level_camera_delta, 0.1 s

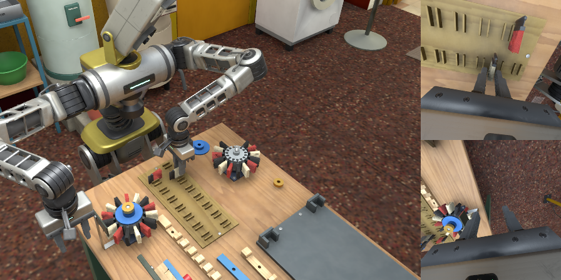R -301 823 554, 0 100 0, -78 0 -62, 50. L -78 971 936, 0 100 0, -59 0 81, 17. Base. Camera 1010, 2 67 74, 100 -2 0

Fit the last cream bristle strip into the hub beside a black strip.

L500500500500500500483
